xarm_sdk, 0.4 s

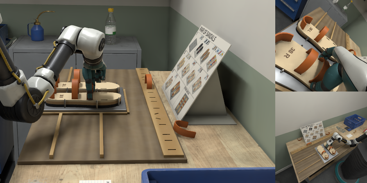R 505 -209 70, 3 -3 -100, 87 50 1, 74, tips 16 1 124, 24 90 125, 7 90 125, -10 43 56, -22 42 51. Base. Camera -787 -993 525, 87 41 -29, 43 -90 3
arm.set_servo_cartesian([505.4, -208.7, 70.2, 179.3, 2.3, 120.0])
arm.set_gripper_position(654)
arm.move_thumb(16.4, 1.4, 124.1)
arm.move_index(24.2, 90.4, 125.3)
arm.move_middle(6.6, 90.0, 125.1)
arm.move_ring(-10.0, 43.0, 56.1)
arm.move_little(-22.0, 42.3, 51.0)
base.move(0.0, 0.0, 0.0)

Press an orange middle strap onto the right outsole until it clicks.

arm.set_servo_cartesian([506.1, -209.3, 70.0, 179.2, 2.3, 119.9])
arm.set_gripper_position(796)
arm.move_thumb(15.3, -6.0, 124.1)
arm.move_index(23.6, 97.6, 125.4)
arm.move_middle(6.6, 98.4, 125.0)
arm.move_ring(-9.9, 42.4, 60.3)
arm.move_little(-21.5, 40.7, 55.0)
